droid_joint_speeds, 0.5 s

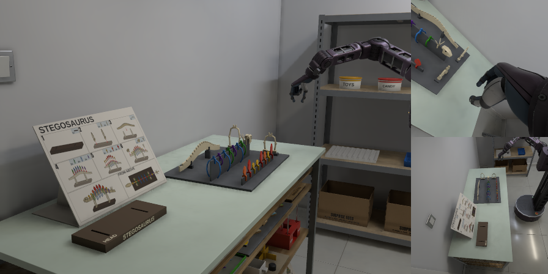R joints 121 41 -121 99 79 -56 61, 574 -153 249, -1 0 -100, 100 3 -1, 14, tips 13 20 104, 13 57 105, 5 36 62, -9 34 55, -18 33 49. Torso joints 666. Base. Camera 71 1562 474, 48 -85 -22, -87 -49 0

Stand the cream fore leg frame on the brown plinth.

[-0.44, -0.63, 0.05, -0.78, 0.01, 0.20, -0.05, 0.81, 0.000, 0.004, -0.001, -0.002, 0.000, -0.001, 0.001, 0.000, -0.002, 0.000, -0.001, 0.001, -0.001, 0.000, 0.002, -0.002, 0.000, 0.000, 0.000]
